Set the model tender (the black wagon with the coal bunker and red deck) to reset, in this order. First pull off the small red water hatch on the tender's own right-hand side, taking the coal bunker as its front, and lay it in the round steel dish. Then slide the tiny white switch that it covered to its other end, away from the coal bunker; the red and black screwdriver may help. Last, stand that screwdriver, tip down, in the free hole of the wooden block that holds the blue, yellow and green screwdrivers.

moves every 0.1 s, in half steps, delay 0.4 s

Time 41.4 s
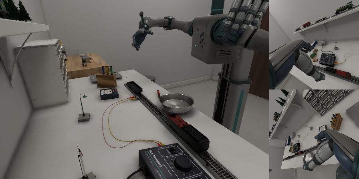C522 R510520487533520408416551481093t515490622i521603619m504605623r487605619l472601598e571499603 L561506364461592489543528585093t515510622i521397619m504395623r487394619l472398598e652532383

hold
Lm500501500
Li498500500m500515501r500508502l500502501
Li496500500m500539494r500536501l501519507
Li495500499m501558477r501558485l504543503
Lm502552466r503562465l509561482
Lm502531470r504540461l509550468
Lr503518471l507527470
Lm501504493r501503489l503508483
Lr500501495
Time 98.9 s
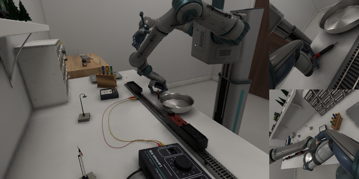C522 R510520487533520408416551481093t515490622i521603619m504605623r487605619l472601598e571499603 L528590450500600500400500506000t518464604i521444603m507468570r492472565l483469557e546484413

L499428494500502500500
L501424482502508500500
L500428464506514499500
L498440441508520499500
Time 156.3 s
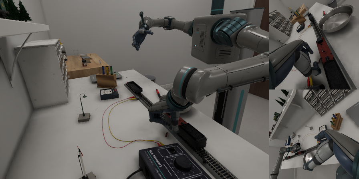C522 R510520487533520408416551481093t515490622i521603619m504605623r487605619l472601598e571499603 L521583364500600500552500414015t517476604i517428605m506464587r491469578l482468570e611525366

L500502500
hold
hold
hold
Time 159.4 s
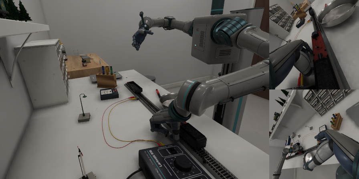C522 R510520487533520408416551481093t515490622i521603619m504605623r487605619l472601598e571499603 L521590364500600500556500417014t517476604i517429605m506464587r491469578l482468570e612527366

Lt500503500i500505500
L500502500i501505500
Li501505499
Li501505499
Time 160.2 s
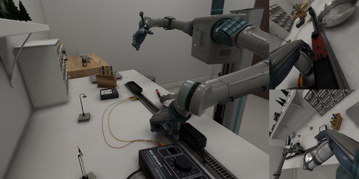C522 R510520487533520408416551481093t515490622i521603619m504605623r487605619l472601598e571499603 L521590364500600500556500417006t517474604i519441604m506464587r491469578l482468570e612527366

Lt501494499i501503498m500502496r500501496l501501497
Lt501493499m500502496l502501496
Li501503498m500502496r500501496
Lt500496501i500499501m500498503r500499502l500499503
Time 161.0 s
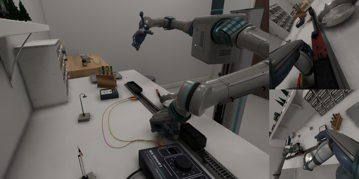C522 R510520487533520408416551481093t515490622i521603619m504605623r487605619l472601598e571499603 L521590364500600500556500417000t518466603i521449601m506466583r492469575l483469567e612527366

Lt501497498i501505497m500501496r500501496l501500497
Lm500502496l502501496
Li500504498m500502496r500501496
Lt500497499m500502496r500501496l501501496
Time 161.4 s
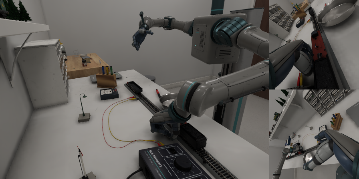C522 R510520487533520408416551481093t515490622i521603619m504605623r487605619l472601598e571499603 L521590364500600500556500417000t517461603i520447603m506464587r492468578l482468570e612527366

L500498500t500498500m500502496r500501496l501501496
L500496498m500501496r500501496
L500492498m500501496r500501496l501500497
L500490500t500496499i501504498m500501496r500501496
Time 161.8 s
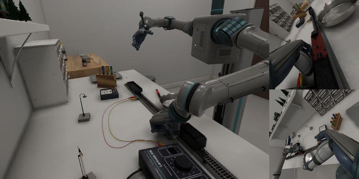C522 R510520487533520408416551481093t515490622i521603619m504605623r487605619l472601598e571499603 L521590364500600500556500417000t518461602i520449602m506466582r492469574l483469566e612527366

L500486500i500500499m500501496r500501496l501500498
L500484500m500500497r500500496l500499498
L500482500l500499500
L500482500t501497498i500502499l500499500
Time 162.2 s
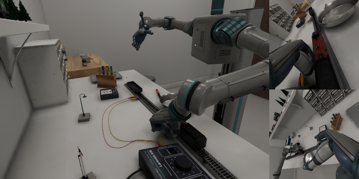C522 R510520487533520408416551481093t515490622i521603619m504605623r487605619l472601598e571499603 L521589364500600500556500417000t518460603i520451601m507467577r492471570l483470561e612527366

L500484500m500500499r500500497
hold
Lm500500499l501500500
Lt500498499i500501499
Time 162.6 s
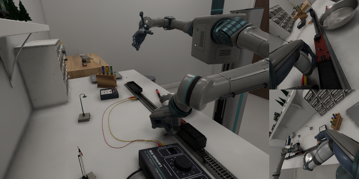C522 R510520487533520408416551481093t515490622i521603619m504605623r487605619l472601598e571499603 L521585364500600500557500418000t517460604i520449601m507467574r492471568l483469559e613527366

Lm500499502r499500500l501500502
L498500502496498499500t500500499i500499500m500499503r499500501
L498498502491498495500t500503500i499495501r500500504l500499504
L499498504486500490500t501506502i499491503m500500507r500500506l500499506
L499498506481500485500t500506501i498490503m500499506r499498509l500500508
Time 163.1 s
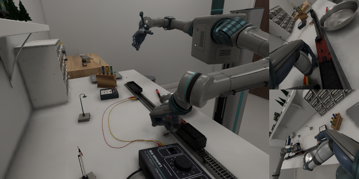C522 R510520487533520408416551481093t515490622i521603619m504605623r487605619l472601598e571499603 L521584364500600500556500417000t517460604i520449601m507467574r492471566l483469559e613527366

L499498506477500484500r499498507l500499508
L497496507475500482500t500502499m500499503l499499505
L497496507475500484500m500499503
L497496507479500485500l500499502
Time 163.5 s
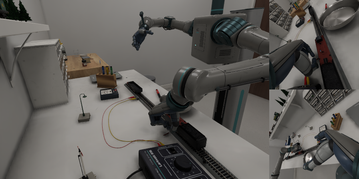C522 R510520487533520408416551481093t515490622i521603619m504605623r487605619l472601598e571499603 L521584364505600492557491418000t517464604i519443603m507467579r492471572l483468563e612526366

L499498504484500489500m499499503
L501500504486500490500m499499503
L500500502491500493500l500500501
hold
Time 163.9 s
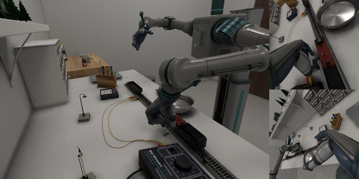C522 R510520487533520408416551481093t515490622i521603619m504605623r487605619l472601598e571499603 L521583365518594473554467423000t517467604i518438605m507465584r491469578l482468569e606519365

Lm500499501
hold
hold
hold
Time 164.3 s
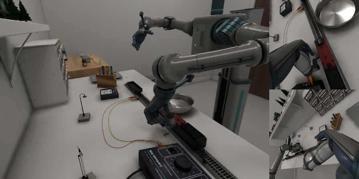C522 R510520487533520408416551481093t515490622i521603619m504605623r487605619l472601598e571499603 L521583365523591466552459425001t517467604i518437605m506464586r491469578l482468570e604516365

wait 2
L502506500t500498500i500501499
L504514499498502498500t500493497i501506496m500501497r500501497l501500498
L504518499497502496500t500497500i500501499m500500499r500500499l501500500
L502516500t501494497i501506497m500501497r500501497l501500499
L502514500498500498500t500500502i500500502m500499502r500500501l500500502
L504510499t500498499i500504499m501500500r500500499l501500500
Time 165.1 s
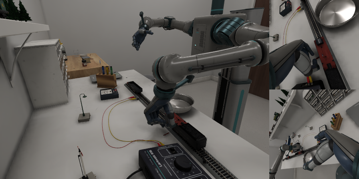C522 R510520487533520408416551481093t515490622i521603619m504605623r487605619l472601598e571499603 L521584365523591466552459425000t517466604i518438604m506464587r491469578l481468570e604516365

L502506500t500502502i500499502m500499502r500500501l500500502
Lt501497498i501504498m500500499r500500498l501500500
Lt500502501i500498501m499500501r500500501l500499501
Lm500500501
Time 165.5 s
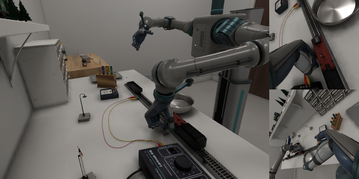C522 R510520487533520408416551481093t515490622i521603619m504605623r487605619l472601598e571499603 L522587365525590464551456426000t518461603i519442603m506464586r491469578l482468570e603516365

hold
hold
Lr500500499
hold
hold
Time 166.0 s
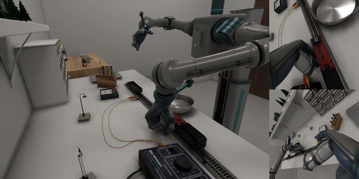C522 R510520487533520408416551481093t515490622i521603619m504605623r487605619l472601598e571499603 L522587365525590464551456426000t518462603i519442603m506464587r491469579l482467570e603516365

L500502500
L502504498
L502506498
hold
L500504500
L500504500
L500504500
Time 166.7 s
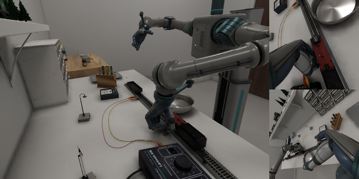C522 R510520487533520408416551481093t515490622i521603619m504605623r487605619l472601598e571499603 L522588364524590464551457426000t518462603i519441604m506464587r491469578l482467570e603516365

hold
L500502500
L500504500
L500500500
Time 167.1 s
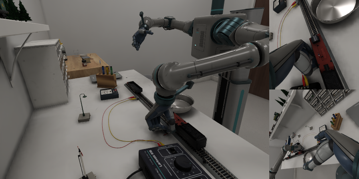C522 R510520487533520408416551481093t515490622i521603619m504605623r487605619l472601598e571499603 L522589364525590464551456426000t518462603i519441604m506464587r491469578l482467570e603515365

Li499500501
Li499500501
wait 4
L502502498502500502500
L502502498507500505500
L502502498509500507500
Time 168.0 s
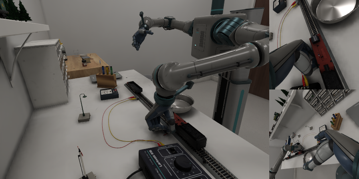C522 R510520487533520408416551481093t515490622i521603619m504605623r487605619l472601598e571499603 L522589364524590464551457426000t518462603i519442604m506464587r491469578l482467570e603515365

L502502498509500507500i500499500
L501502496
L501502496502500502500
L502500498
L502500498
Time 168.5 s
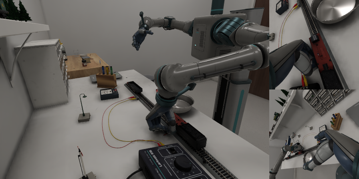C522 R510520487533520408416551481093t515490622i521603619m504605623r487605619l472601598e571499603 L522589364521593469552462423000t518462603i519442604m506464587r491469578l482467570e606518365

hold
hold
hold
hold
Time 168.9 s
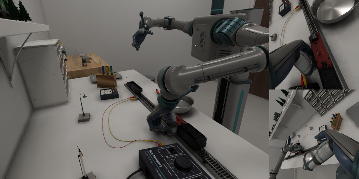C522 R510520487533520408416551481093t515490622i521603619m504605623r487605619l472601598e571499603 L523589364520593471553464423000t518462603i519442603m506464587r491469578l482467570e606518365

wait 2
L498500498
L495500497
L495500495
L497500494
hold
L500500498
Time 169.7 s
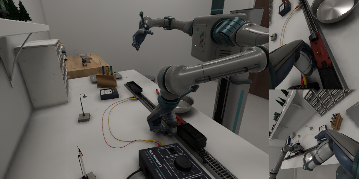C522 R510520487533520408416551481093t515490622i521603619m504605623r487605619l472601598e571499603 L522589363520593471553464423000t518462603i519441604m506464587r491469578l482467570e606518365

L502500498
hold
L502500498
hold
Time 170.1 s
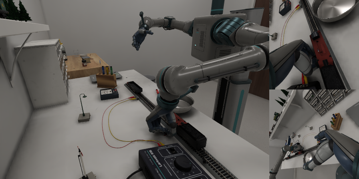C522 R510520487533520408416551481093t515490622i521603619m504605623r487605619l472601598e571499603 L522589363520593471553464423000t518462603i519441604m506464587r491469578l482467570e605517365

hold
hold
hold
hold
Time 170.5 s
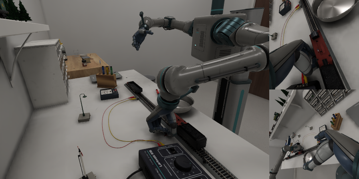C522 R510520487533520408416551481093t515490622i521603619m504605623r487605619l472601598e571499603 L522589362520593471553464423000t518462603i519441604m506464587r491469578l482467570e605518365

L500502500
hold
L500502500
hold
L500502500
hold
hold
Lt502499502i500500501
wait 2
Lt502497500
hold
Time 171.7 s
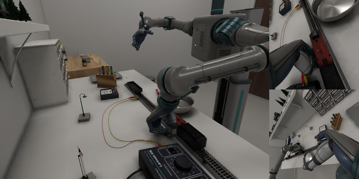C522 R510520487533520408416551481093t515490622i521603619m504605623r487605619l472601598e571499603 L522590362520593471553464423000t518462603i519442603m506464587r491469578l482467570e605518365

Lt502497500
Lt502497500
hold
Lt502497500
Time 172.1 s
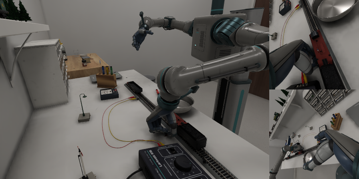C522 R510520487533520408416551481093t515490622i521603619m504605623r487605619l472601598e571499603 L522590362520593471553464423000t521460605i519443603m506464587r491469578l482467570e605518365

hold
hold
Lt502498500
hold
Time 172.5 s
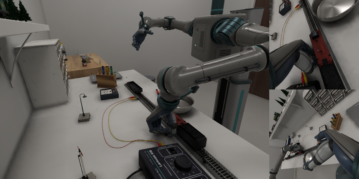C522 R510520487533520408416551481093t515490622i521603619m504605623r487605619l472601598e571499603 L522590362520593471553464423000t522458605i519443603m506464587r491469578l482467570e605518365

hold
Lt501498500
Lt500499500
hold
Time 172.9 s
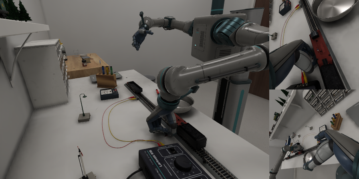C522 R510520487533520408416551481093t515490622i521603619m504605623r487605619l472601598e571499603 L522589362520593471553464423000t524457606i519442604m506464587r491469578l482467570e605518365

Lt499499500
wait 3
L500500500
L500498500t501499500
L500496500
L498494500
L498492500
L500492500t500499500
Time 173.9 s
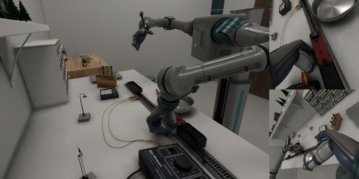C522 R510520487533520408416551481093t515490622i521603619m504605623r487605619l472601598e571499603 L522589362520593471553464423000t524456606i519442604m506464587r491469578l482467570e605518365

L500492500
L500490498t499499500
L498488498t499500500
hold
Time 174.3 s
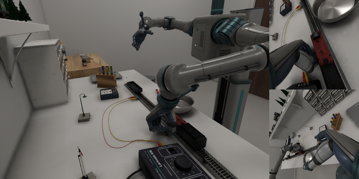C522 R510520487533520408416551481093t515490622i521603619m504605623r487605619l472601598e571499603 L522588362520593470553464423000t524455606i519442604m506464587r491469578l482467570e605518365

hold
hold
L500496500505496503500t494510497i499497500
L498492502509492507500
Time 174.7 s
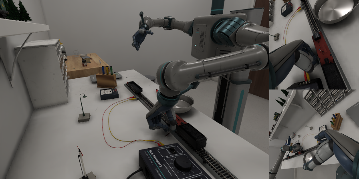C522 R510520487533520408416551481093t515490622i521603619m504605623r487605619l472601598e571499603 L522586362520593470553464423000t524455606i519442604m506464587r491469578l482467570e606518365

L498492502512490508500t495509498
L498494502511490506500
hold
L500498500
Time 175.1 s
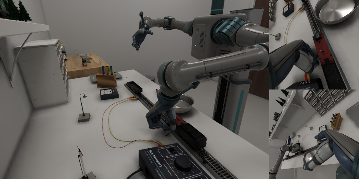C522 R510520487533520408416551481093t515490622i521603619m504605623r487605619l472601598e571499603 L522585362519594473555467423000t521459605i519441604m506464587r491469578l482467570e606518365

hold
hold
hold
hold
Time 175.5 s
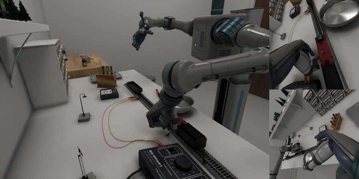C522 R510520487533520408416551481093t515490622i521603619m504605623r487605619l472601598e571499603 L521584363517596480560474424000t518465604i518439604m506464587r491469578l482467570e609521365

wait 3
L500506500508498509500
L502512500517496515500
L504514499519494517500
L504514499519494517500
L502512500517496515500
L502510500514498512500
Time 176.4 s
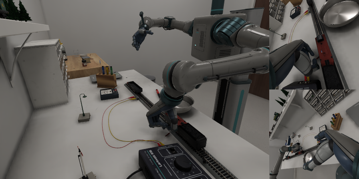C522 R510520487533520408416551481093t515490622i521603619m504605623r487605619l472601598e571499603 L521585363513598484562479424000t518465604i518439604m506464587r491469578l482467570e611524366

L502506502507498507500
L502502500503498504500
L500500500
hold
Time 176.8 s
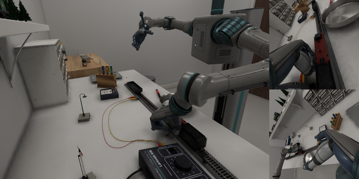C522 R510520487533520408416551481093t515490622i521603619m504605623r487605619l472601598e571499603 L521588363502600498566497425000t518465604i518439604m506464587r491469578l482467570e616530367

hold
L500504500500502498500
L500506500
L500508500
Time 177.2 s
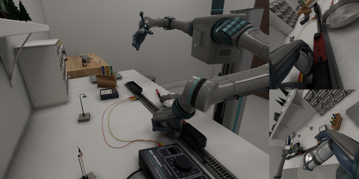C522 R510520487533520408416551481093t515490622i521603619m504605623r487605619l472601598e571499603 L521588364499600500566501425000t518465604i518439604m506464587r491469578l482467570e616531368

L500506500
L500504500
L500504500
L500506500
